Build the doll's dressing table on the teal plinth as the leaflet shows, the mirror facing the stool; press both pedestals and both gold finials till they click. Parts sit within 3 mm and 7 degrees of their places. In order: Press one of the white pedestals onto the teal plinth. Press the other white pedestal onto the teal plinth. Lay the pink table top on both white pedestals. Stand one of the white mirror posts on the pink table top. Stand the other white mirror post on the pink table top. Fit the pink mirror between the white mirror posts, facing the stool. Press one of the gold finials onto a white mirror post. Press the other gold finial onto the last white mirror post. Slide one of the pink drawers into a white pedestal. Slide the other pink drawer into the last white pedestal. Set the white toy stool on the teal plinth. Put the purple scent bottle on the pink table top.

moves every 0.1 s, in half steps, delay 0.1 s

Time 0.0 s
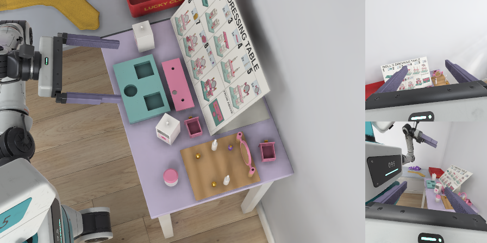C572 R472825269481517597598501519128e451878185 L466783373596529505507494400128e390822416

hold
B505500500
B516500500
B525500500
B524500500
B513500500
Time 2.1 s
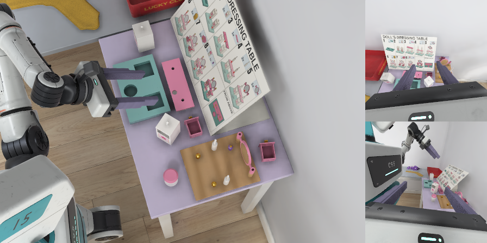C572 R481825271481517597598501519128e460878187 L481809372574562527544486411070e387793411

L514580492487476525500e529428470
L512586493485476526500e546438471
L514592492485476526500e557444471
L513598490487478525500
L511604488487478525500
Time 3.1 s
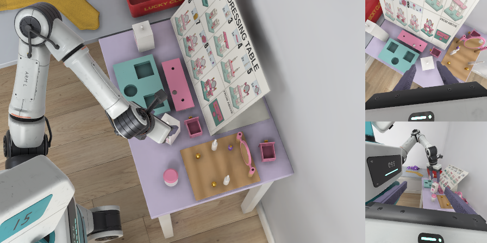C572 R481825271481517597598501519128e460878187 L488860367523593530582498443070e422768396

L503524498e522522510
L500508500
hold
hold
L504520502500498500500
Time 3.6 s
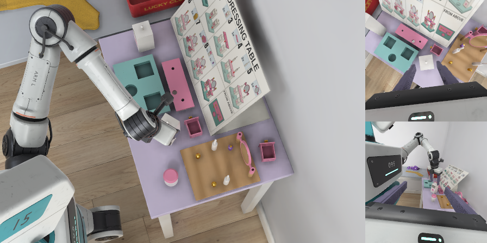C572 R481825271481517597598501519128e460878187 L489865367519594529584500446070e428772398

L506542506
L509558511
L511564514
L508554514
L505538508
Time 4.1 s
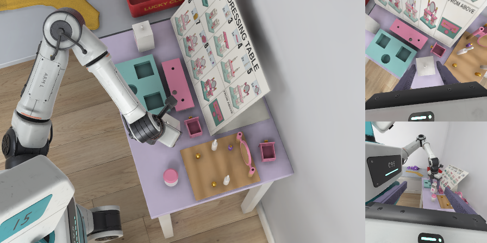C572 R481825271481517597598501519128e460878187 L491878369518594529584500446070e434776397

L503518505
hold
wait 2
L500500500500500500460
L500500500500500500460
L500500500500500500460
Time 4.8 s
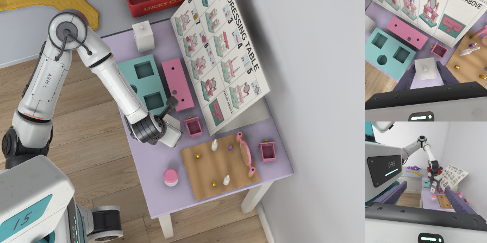C572 R481825271481517597598501519128e460878187 L491882370518594529584500446070e437778398

hold
L500500500500500500460
L500500500500500500490
L500500500500500500490
L500500500500500500490
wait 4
L500490500
L498476501500502500500
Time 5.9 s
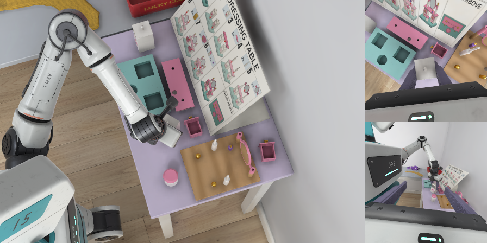C572 R481825271481517597598501519128e460878187 L491882370518594529584500446050e437778398

L496466509500514500500
L494462518500526500500
L489466528500532500500
L484474536500534500500e421540547
L481486545500534500500e416560550
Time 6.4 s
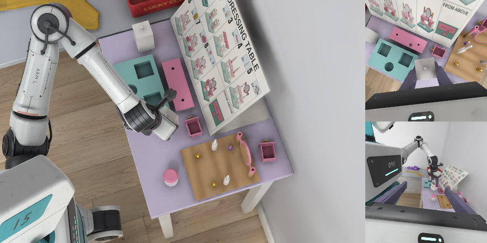C572 R481825271481517597598501519128e460878187 L490873374523594525574500433050e424779404

L477496550501534502500e415578548
L478504551503534501500e416600543
L480508550503534501500e420634538
L481508542503530501500
L486510530503524501500e476680503
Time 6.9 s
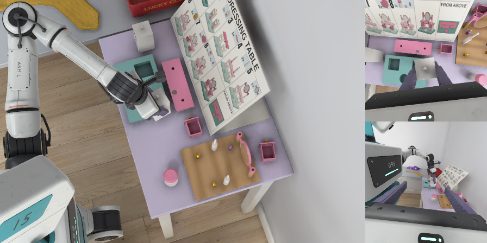C572 R481825271481517597598501519128e460878187 L484872387531594516548499412050e400806416

L486512527501520502500
L485510528501516502500
L486508527503512501500
L490506518503508501500
hold
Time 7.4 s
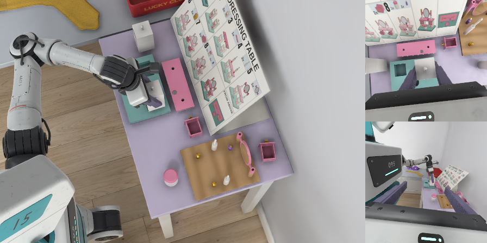C572 R481825271481517597598501519128e460878187 L481875394533594510530499405050e395841414

hold
hold
L501502502
L503506501
L502510499
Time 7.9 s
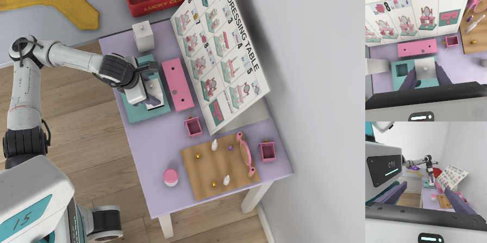C572 R481825271481517597598501519128e460878187 L480875395533594510529500404050e394843413

L500508500
L500510500
L500510500
hold
hold
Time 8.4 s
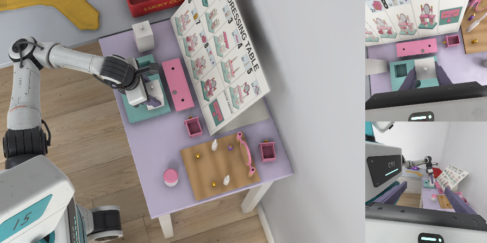C572 R481825271481517597598501519128e460878187 L481878395533594510529500404050e393844413

hold
L500508500
L500514500
L500516500
L500514500
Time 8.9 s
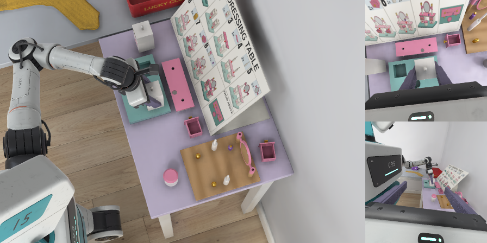C572 R481825271481517597598501519128e460878187 L481880395533594510529500404050e393845412

L498516501
L498522501
hold
hold
L498508501
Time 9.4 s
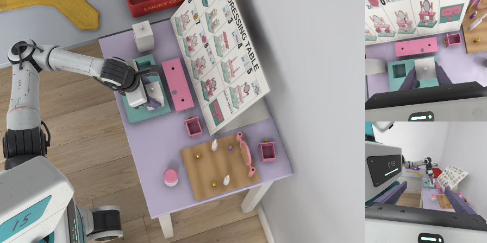C572 R481825270481517597598501519128e460878187 L481880395534594510529500404050e393846412

L498498501
L498496501
hold
hold
L498496501501500502520
hold
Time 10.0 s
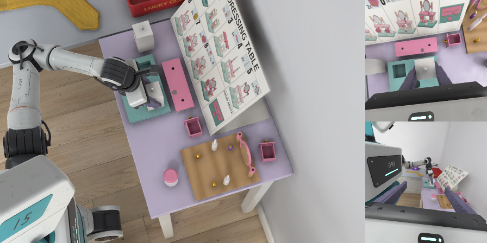C572 R481825271481517597598501519128e460878187 L481880395533594510529500404050e393846412

hold
hold
L500500500
hold
hold
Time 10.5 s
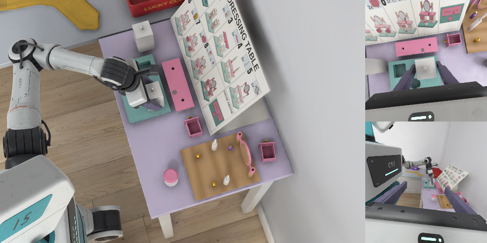C572 R481825271481517597598501519128e460878187 L480880395533594510529500404070e393845412

L492480498
L483458496
L480444494
L475440497e496472509
L464444513499500498500e478482502
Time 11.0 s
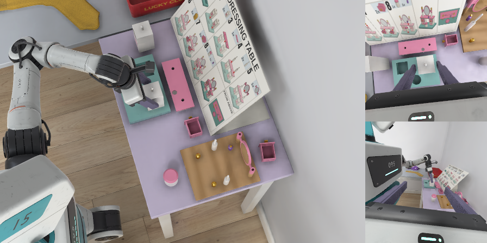C572 R481825271481517597598501519128e460878187 L478872394533594510529500404070e394843413

L454452536501498497500e467504492
L459468563502498496500e458516486
L468484586501498494500e453512482
L479496598501498494500e454506484
L485502601502498496500e467506488
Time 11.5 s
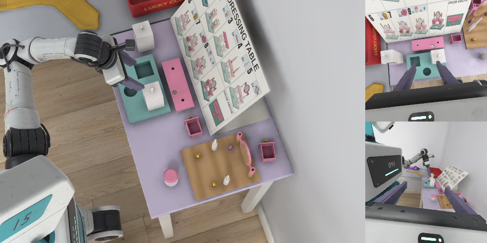C572 R481825271481517597598501519128e460878187 L468861407537592511530500405070e384844411

L492506601504496495500e482508490
L499510600504496495500
L502512598504498495500
L506512588504498495500
L505510568504498495500
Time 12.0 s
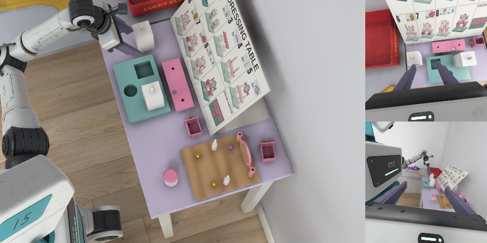C572 R481825271481517597598501519128e460878187 L466862434541590513531499405070e379846409

L505508546
L503506524502498499500
hold
hold
hold
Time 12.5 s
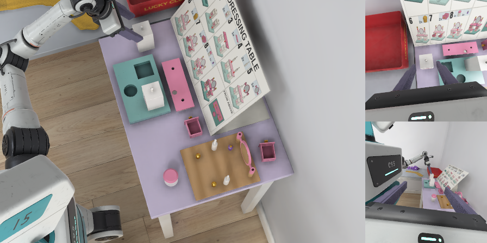C572 R481825271481517597598501519128e460878187 L466864444543589514532500405070e380845409

L509522504
L518544506
L523560507500502500500
L526564507
L523554507
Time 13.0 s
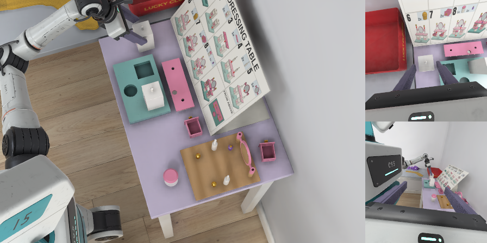C572 R481825271481517597598501519128e460878187 L470872445543589514532500405070e380846408

L517538504
L508518502
hold
L500500500
hold
L500500500502500499460
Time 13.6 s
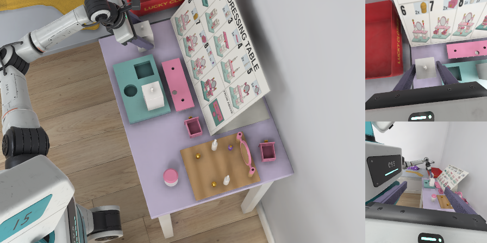C572 R481825271481517597598501519128e460878187 L473881446543589514532500405070e380847408

L500500500500500500460
L500500500500500500460
hold
L499500498500500500460
L499500498500500500490
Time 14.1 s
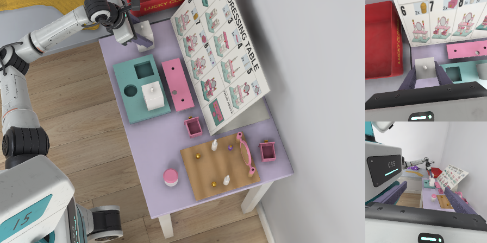C572 R481825271481517597598501519128e460878187 L474881446543589515532500405050e380847408

L500500500500500500490
L500500500500500500490
hold
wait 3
L500490500
L501476497
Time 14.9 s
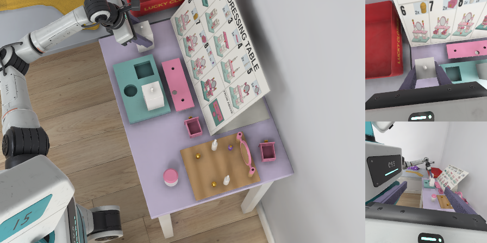C572 R481825271481517597598501519128e460878187 L473881446543589515532500405050e380847408

L501458483500502500500
L499450465
L502464442
L503486425500502500500e490504495
L502504423e486508492
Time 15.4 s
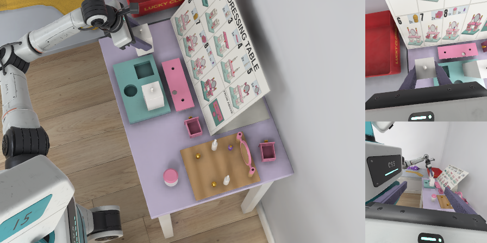C572 R481825271481517597598501519128e460878187 L474871437543589515531501405050e381846409

L499512430e488512491
L501514448
L500512467
L499508484
hold
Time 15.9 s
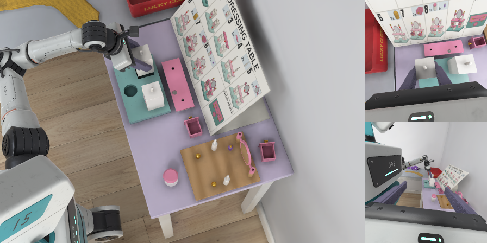C572 R481825271481517597598501519128e460878187 L474874422543589514530501405050e378848407

hold
L500500500
hold
L500504500
L500508500500502500500
L499510498
L499508498
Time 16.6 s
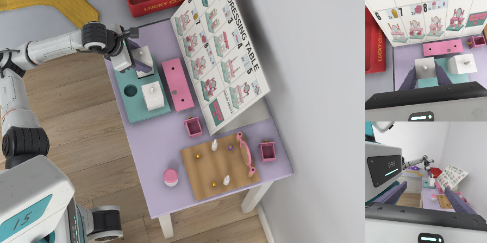C572 R481825271481517597598501519128e460878187 L474875422543589514530500404050e378849406

L500508500
L500510500
hold
hold
hold
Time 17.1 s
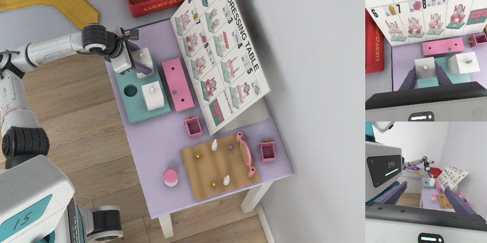C572 R481825271481517597598501519128e460878187 L474878422543589514529500404050e377850406

L500508500
L500514500
L500516500
L500514500
L500518500500500500500
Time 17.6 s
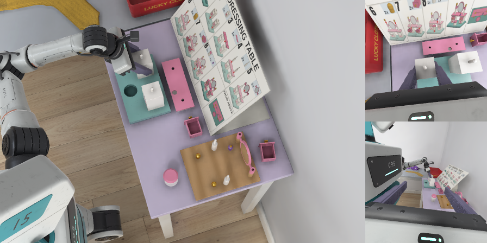C572 R481825271481517597598501519128e460878187 L474879422544589514529500404050e376851405

L500522500
hold
L500518500
L500508500
L500498500
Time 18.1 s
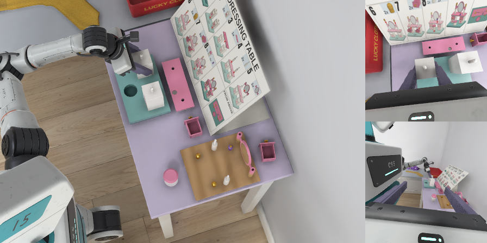C572 R481825270481517597598501519128e460878187 L474880422544589514529500404050e376851405

L500496500
hold
hold
L500496500500500500516
hold
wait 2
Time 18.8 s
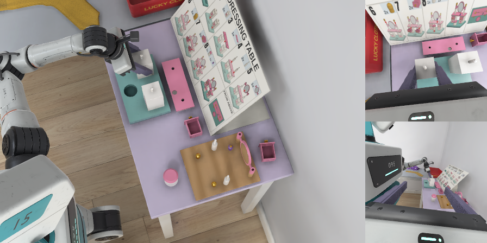C572 R481825271481517597598501519128e460878187 L474879422544589514529500404058e376851405

hold
hold
L491480496
L480458494
L474444493
L477440493500496500500
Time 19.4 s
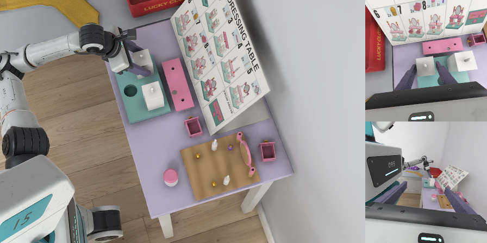C572 R481825271481517597598501519128e460878187 L472874421544589514529500404066e376851405

L492442503500484500500
L511448510500474500500
L527462509501468502500
L534476505501464502500
L539484499500464500500
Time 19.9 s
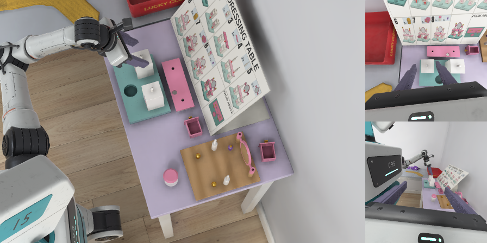C572 R481825271481517597598501519128e460878187 L471860422541589521545501411066e382843410

L541490493499464498500
L540494489499464498500
L541496486500464500500
L542498484500464500500
L543500482499464498500
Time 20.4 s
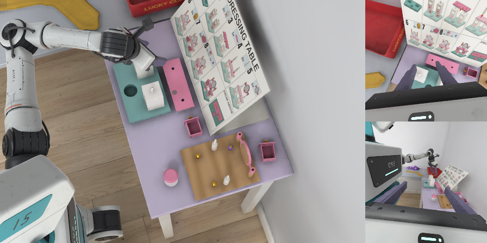C572 R481825271481517597598501519128e460878187 L483857420531589534573501432066e394823417

L539504483499464498500
L536508482500466500500e563432491
L531512481499466498500e567450487
L526516481499464498500
L523522483501464497500
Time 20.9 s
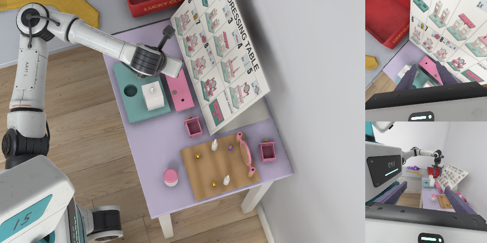C572 R481825271481517597598501519128e460878187 L493859415517589542592501461066e412802416

L520526483500466500500
L517530482500466500500
L513534483499464498500
L508538483499464498500e551476473
L505540485500466500500e551472468
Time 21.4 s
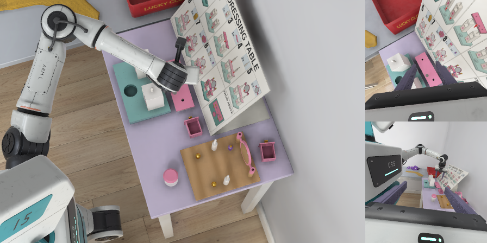C572 R481825271481517597598501519128e460878187 L498867410502589546600500494066e429794410

L502540485500466500500e548482470
L500542486499468498500
L498534489499476498500
L497524492500486500500
L500510496500492500500
